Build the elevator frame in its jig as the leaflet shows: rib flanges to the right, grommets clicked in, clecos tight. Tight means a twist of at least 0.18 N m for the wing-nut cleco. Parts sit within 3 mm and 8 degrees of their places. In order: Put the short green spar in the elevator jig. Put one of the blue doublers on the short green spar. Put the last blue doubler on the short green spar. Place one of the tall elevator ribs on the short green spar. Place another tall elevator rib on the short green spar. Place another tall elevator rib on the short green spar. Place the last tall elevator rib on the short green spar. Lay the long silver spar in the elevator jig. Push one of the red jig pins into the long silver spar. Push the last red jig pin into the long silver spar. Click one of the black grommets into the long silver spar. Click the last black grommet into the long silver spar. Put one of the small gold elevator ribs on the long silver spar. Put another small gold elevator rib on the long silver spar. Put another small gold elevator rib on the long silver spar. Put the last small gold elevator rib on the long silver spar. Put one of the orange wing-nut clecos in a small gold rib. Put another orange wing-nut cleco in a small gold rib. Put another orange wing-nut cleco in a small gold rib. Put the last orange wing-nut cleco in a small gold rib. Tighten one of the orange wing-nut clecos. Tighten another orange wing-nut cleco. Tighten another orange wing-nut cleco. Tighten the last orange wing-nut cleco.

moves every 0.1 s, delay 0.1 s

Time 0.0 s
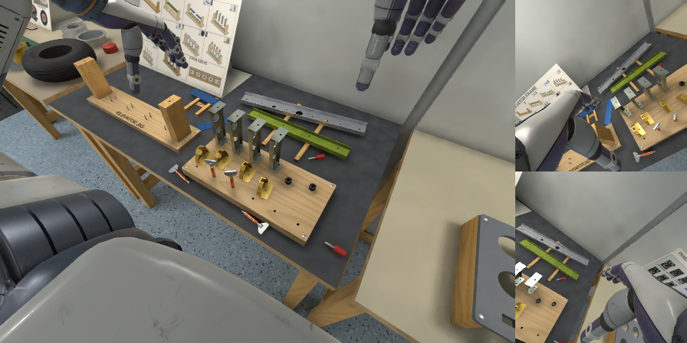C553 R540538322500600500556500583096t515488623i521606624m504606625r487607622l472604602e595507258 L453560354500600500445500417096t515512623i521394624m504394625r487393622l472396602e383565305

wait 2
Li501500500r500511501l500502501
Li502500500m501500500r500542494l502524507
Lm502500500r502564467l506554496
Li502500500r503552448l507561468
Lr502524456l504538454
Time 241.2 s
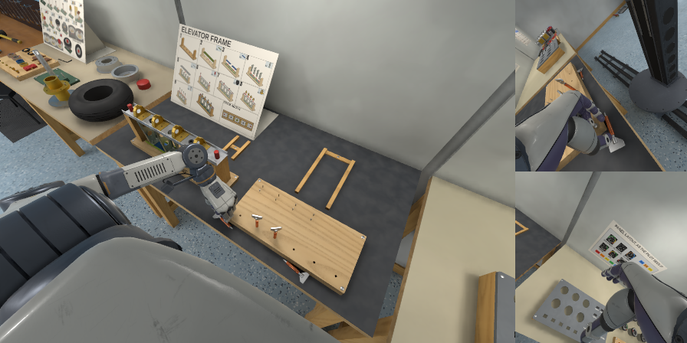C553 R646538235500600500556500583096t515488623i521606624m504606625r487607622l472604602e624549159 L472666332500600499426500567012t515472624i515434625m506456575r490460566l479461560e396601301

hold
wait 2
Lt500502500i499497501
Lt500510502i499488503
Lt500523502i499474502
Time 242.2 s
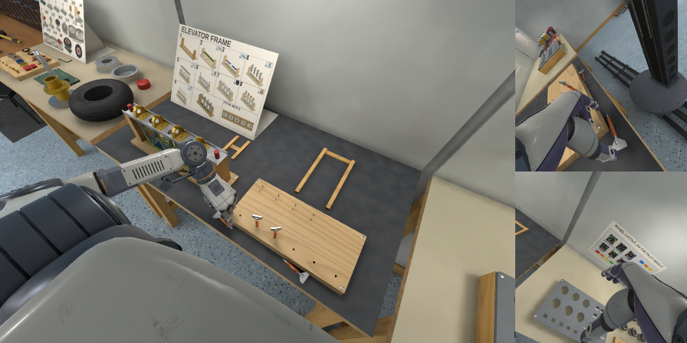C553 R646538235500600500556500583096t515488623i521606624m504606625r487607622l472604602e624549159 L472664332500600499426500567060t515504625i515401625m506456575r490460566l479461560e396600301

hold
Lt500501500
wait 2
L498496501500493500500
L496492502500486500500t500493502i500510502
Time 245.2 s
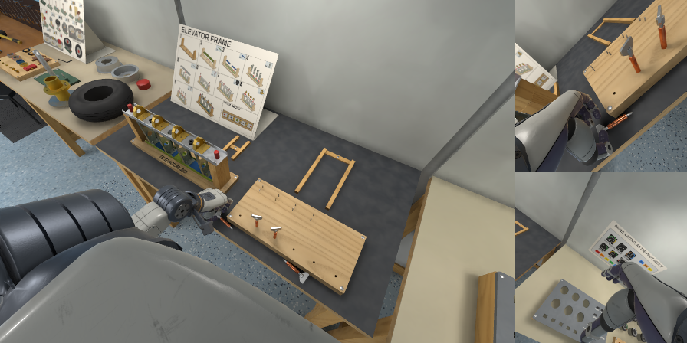C553 R646538235500600500556500583096t515488623i521606624m504606625r487607622l472604602e624549159 L469672335500600500433500426011t518472606i518435608m506457574r490460566l479461560e401617254

L500506500
L500506500
L500505500
L500505500
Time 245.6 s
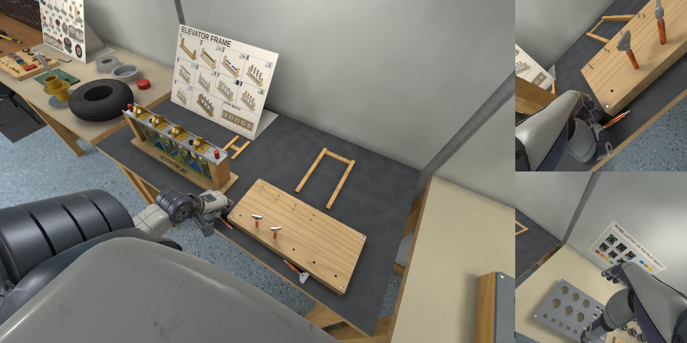C553 R646538235500600500556500583096t515488623i521606624m504606625r487607622l472604602e624549159 L469675335500600500433500426011t518472606i518435608m506457574r490460566l479461560e402617254

L500506500
L500506500
L500506500
L500506500
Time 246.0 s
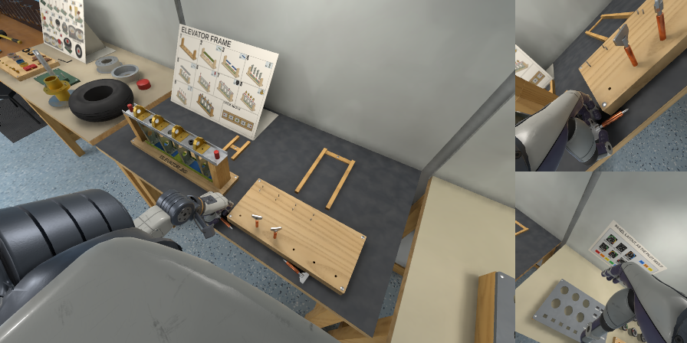C553 R646538235500600500556500583096t515488623i521606624m504606625r487607622l472604602e624549159 L469677335500600500433500426011t518472606i518435608m506457574r490460566l479461560e402618254

L500506500
hold
L500500500i499499501
hold
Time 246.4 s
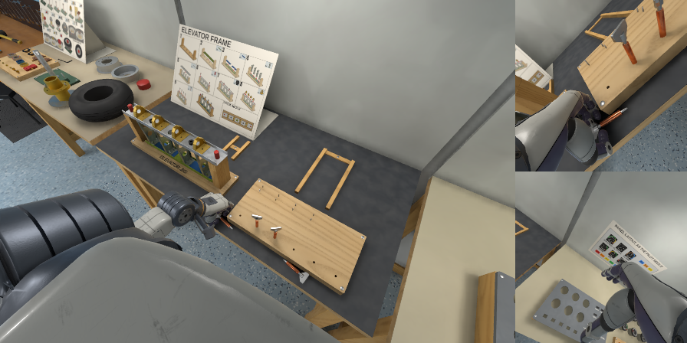C553 R646538235500600500556500583096t515488623i521606624m504606625r487607622l472604602e624549159 L469679335500600500433500426010t518472606i518435607m506457574r490460566l479461560e403618254

L500500500i499498501
hold
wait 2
L499501500t500495500i500504500
hold
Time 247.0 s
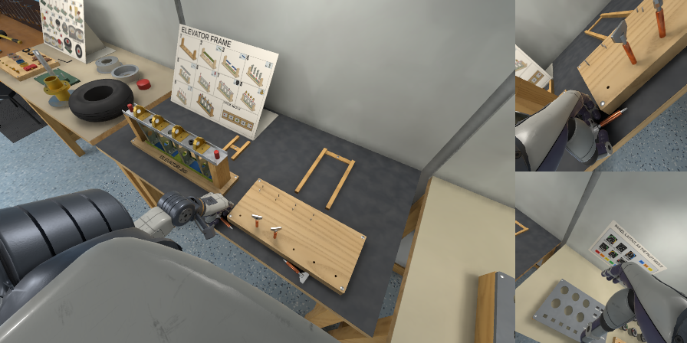C553 R646538235500600500556500583096t515488623i521606624m504606625r487607622l472604602e624549159 L469678335500600500433500426011t518472606i517434608m506457574r490460566l479461560e403618254

Li501505500
Li501505500
L500500499t500499500
Lt500499500i500504500
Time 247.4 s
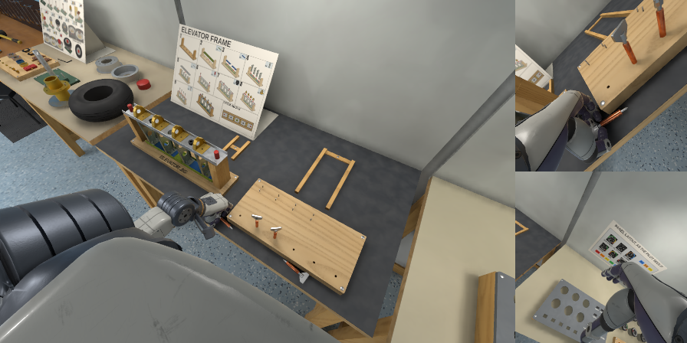C553 R646538235500600500556500583096t515488623i521606624m504606625r487607622l472604602e624549159 L469679335500600500433500426004t518467606i518439607m506457574r490460566l479461560e402618254

Lt500498500i500504500
Lt500497500i500504500
Lt500497500i501504500
Lt500500499i500501499
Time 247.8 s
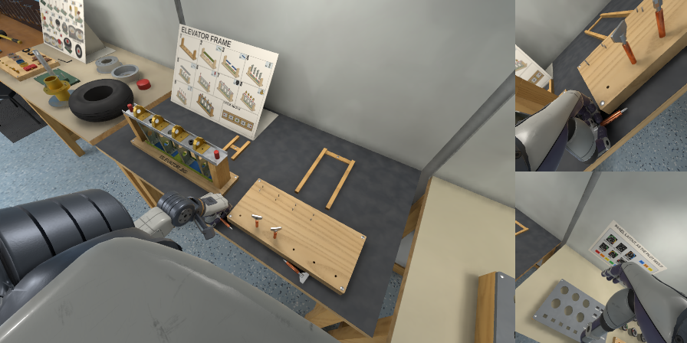C553 R646538235500600500556500583096t515488623i521606624m504606625r487607622l472604602e624549159 L469678335500600500433500426000t518465607i519444608m506457574r490460566l479461560e402618254

L500501500t500498498i500502498m500500498r500500498l500500498
Li500503498m500500497r500500497l501500497
L500501500t501496499m500500497r500500497
Lm500500497r500500497l501499497
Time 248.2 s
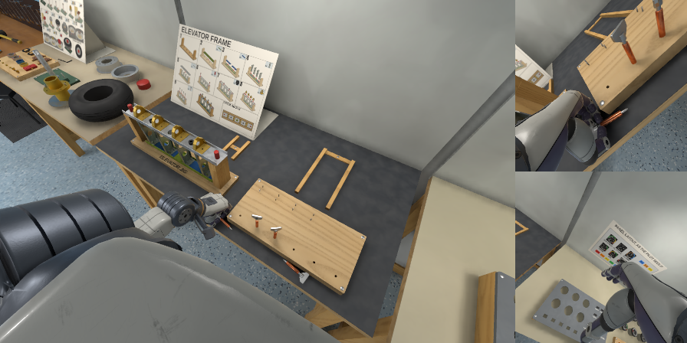C553 R646538235500600500556500583096t515488623i521606624m504606625r487607622l472604602e624549159 L469679335500600500433500426000t518465606i519445607m506457572r490460564l479461557e403618254

Lm500500497r500500497
L500501500t500497499m500500497r500500497l500500498
Lm500500497r500500497l500500498
Lm500500497l500500498
hold
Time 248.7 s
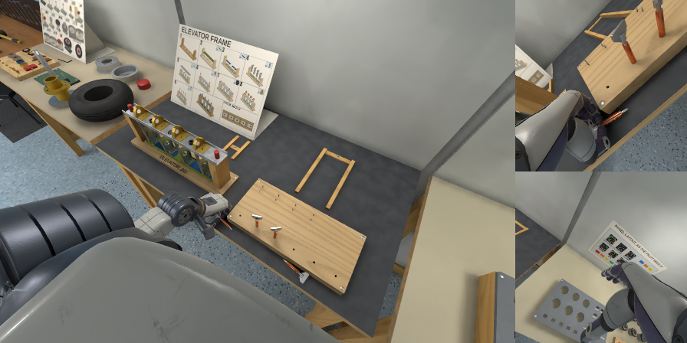C553 R646538235500600500556500583096t515488623i521606624m504606625r487607622l472604602e624549159 L469679335500600500433500426000t518464606i519445607m507456568r490460560l479460554e403618254

Lm500499498r500499499l500499499
hold
L500500500t501496498i501504499m500499499r500499499l500499499
L500495500t501493497i501506498m500500499r500499499
L499489500500501500500t501494497m500500498l500499499
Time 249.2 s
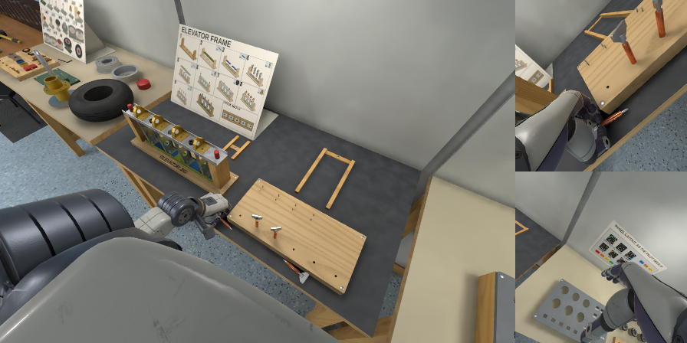C553 R646538235500600500556500583096t515488623i521606624m504606625r487607622l472604602e624549159 L469678334500600500433500426000t518464606i519445607m507455565r490459558l478459552e403618254

L499482502503503501500t500496498i500504498r499499499
L498478503506505503500t500498499i500503499r499499499
L495472504510509506500m500500501
L493468506514513508500r500499500l501501501
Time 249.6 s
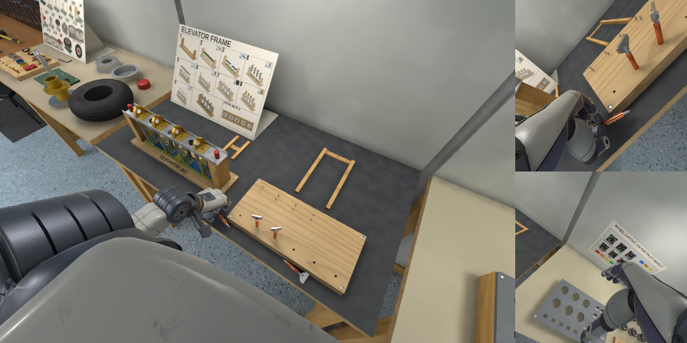C553 R646538235500600500556500583096t515488623i521606624m504606625r487607622l472604602e624549159 L468670336497600506429502430000t518464606i519445608m507455563r490458557l478458552e400616254

L492466506516515509500i501503498r500500501
L491465507517515509500
L491464507518515509500
L491465508518515509500
